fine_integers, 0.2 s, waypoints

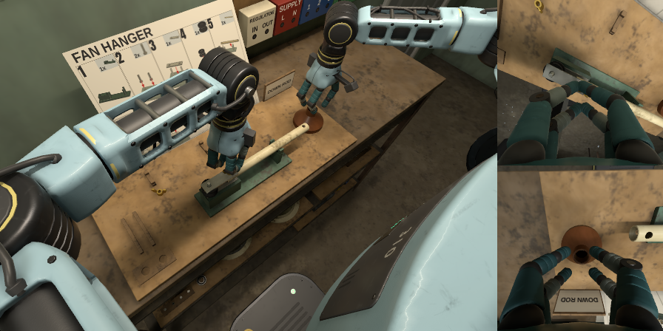R 449 -335 96, 0 -1 -100, 3 100 -1, 25, tips 19 -21 131, 19 21 131, -19 21 131, -19 -21 131. L 415 -16 139, 0 0 -100, 42 -91 0, 0, tips 19 3 130, 19 -8 131, -19 -3 130, -19 8 130. Base. Camera 161 178 625, 39 -38 -84, -65 -76 5
44859,-33495,9571,459,31380,-172,2510,1865,-2055,13114,1857,2075,13122,-1857,2101,13134,-1857,-2097,13121,41530,-1551,13852,30657,6818,7,0,1892,323,13015,1857,-751,13054,-1857,-290,12995,-1857,793,13029,0,0,0

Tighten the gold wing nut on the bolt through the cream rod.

44868,-33502,9558,458,31383,-172,2520,1864,-2076,13120,1857,2076,13147,-1857,2137,13163,-1857,-2132,13129,41529,-1608,13824,26341,17131,7,0,1892,-752,12428,1857,1034,12062,-1857,1396,11994,-1857,-878,12116,-13,8,2
